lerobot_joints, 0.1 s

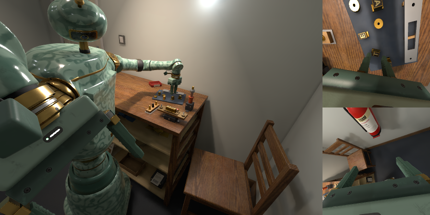R joints -25 75 90 132 151 -139 -67, 327 -453 328, 58 -4 -81, -44 -85 -27, 110. L joints 62 67 -46 91 -147 123 111, 485 465 72, -1 1 -100, 68 73 0, 30. Torso joints 280. Base. Camera 390 -574 532, 1 86 -50, 100 3 6
{"right_j1.pos": -25.1, "right_j2.pos": 75.3, "right_j3.pos": 90.1, "right_j4.pos": 131.9, "right_j5.pos": 150.6, "right_j6.pos": -139.2, "right_j7.pos": -67.4, "right_grip.pos": 100, "left_j1.pos": 61.5, "left_j2.pos": 66.9, "left_j3.pos": -45.7, "left_j4.pos": 90.7, "left_j5.pos": -147.0, "left_j6.pos": 122.9, "left_j7.pos": 111.5, "left_grip.pos": 28, "t1.pos": 279.5, "forward.pos": 0.0, "left.pos": 0.0, "turn_left.pos": 0.0}

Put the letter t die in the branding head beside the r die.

{"right_j1.pos": -25.1, "right_j2.pos": 75.3, "right_j3.pos": 90.1, "right_j4.pos": 131.9, "right_j5.pos": 150.6, "right_j6.pos": -139.2, "right_j7.pos": -67.4, "right_grip.pos": 100, "left_j1.pos": 60.9, "left_j2.pos": 66.8, "left_j3.pos": -45.5, "left_j4.pos": 90.7, "left_j5.pos": -146.8, "left_j6.pos": 122.2, "left_j7.pos": 111.8, "left_grip.pos": 28, "t1.pos": 279.5, "forward.pos": 0.0, "left.pos": 0.0, "turn_left.pos": 0.0}
